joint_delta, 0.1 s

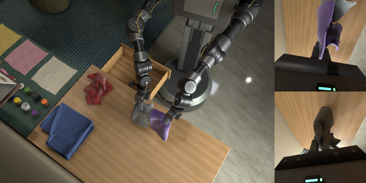R joints 87 10 -104 52 -54 -5 45, 754 -137 1032, 42 11 -90, -91 6 -41, 11. L joints 85 -14 -143 13 -32 39 46, 786 34 1034, 36 -25 -90, -87 25 -42, 9. Torso joints 878. Base. Camera 1339 120 2482, -41 -20 -89, -38 92 -3

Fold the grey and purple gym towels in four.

R503498494499500508503495 L502500500501497502500496 T499 B500500500
